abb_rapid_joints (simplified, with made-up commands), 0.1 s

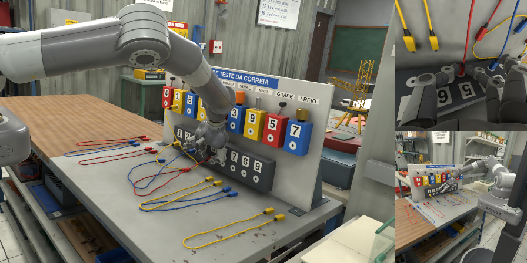R joints 49 71 59 84 -56 44 -97, 761 -45 67, 32 37 -87, -15 93 34, 7, tips 0 -14 174, 30 95 176, 0 16 176, -30 95 176. Torso joints 839. Base. Camera -18 -828 467, 65 71 -27, 75 -65 9
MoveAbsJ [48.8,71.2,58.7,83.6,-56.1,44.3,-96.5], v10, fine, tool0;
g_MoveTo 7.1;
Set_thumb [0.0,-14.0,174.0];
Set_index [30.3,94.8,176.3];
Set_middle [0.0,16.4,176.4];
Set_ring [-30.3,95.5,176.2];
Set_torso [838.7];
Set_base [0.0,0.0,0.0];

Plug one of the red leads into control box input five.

MoveAbsJ [49.1,70.8,58.6,84.6,-56.2,43.0,-95.4], v40, fine, tool0;
g_MoveTo 0.0;
Set_thumb [0.0,-15.0,174.0];
Set_index [30.3,95.3,176.0];
Set_middle [0.0,17.4,176.4];
Set_ring [-30.3,95.6,176.2];
Set_base [0.3,0.0,0.0];
